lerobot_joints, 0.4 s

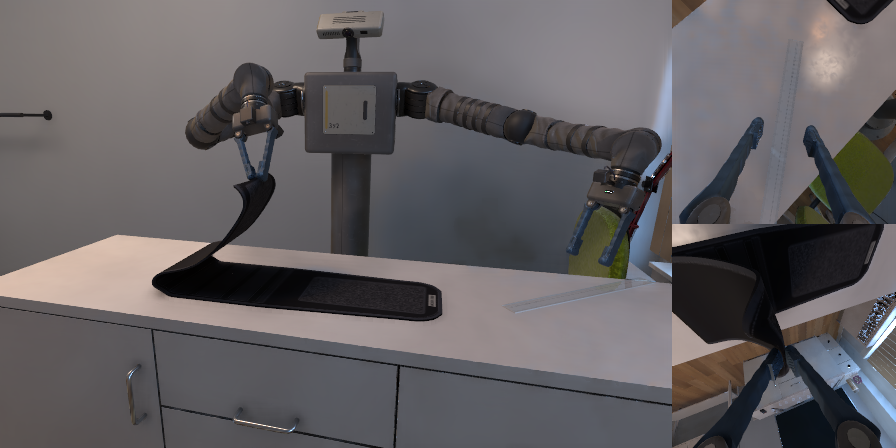R joints 66 33 -53 99 87 -106 94, 666 -139 265, 51 18 -84, 7 97 25, 5. L joints 65 54 -55 33 -118 100 -117, 595 608 102, 19 -32 -93, -86 -51 0, 64. Camera 1559 168 391, -96 -14 -25, -14 99 1
{"right_j1.pos": 66.1, "right_j2.pos": 33.0, "right_j3.pos": -53.3, "right_j4.pos": 99.2, "right_j5.pos": 86.9, "right_j6.pos": -106.1, "right_j7.pos": 93.6, "right_grip.pos": 4, "left_j1.pos": 64.5, "left_j2.pos": 54.3, "left_j3.pos": -55.0, "left_j4.pos": 33.5, "left_j5.pos": -118.5, "left_j6.pos": 100.3, "left_j7.pos": -117.2, "left_grip.pos": 51}

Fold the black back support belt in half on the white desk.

{"right_j1.pos": 63.5, "right_j2.pos": 20.7, "right_j3.pos": -56.7, "right_j4.pos": 93.4, "right_j5.pos": 76.1, "right_j6.pos": -101.0, "right_j7.pos": 97.0, "right_grip.pos": 5, "left_j1.pos": 64.5, "left_j2.pos": 54.3, "left_j3.pos": -55.0, "left_j4.pos": 33.5, "left_j5.pos": -118.4, "left_j6.pos": 100.3, "left_j7.pos": -117.2, "left_grip.pos": 51}
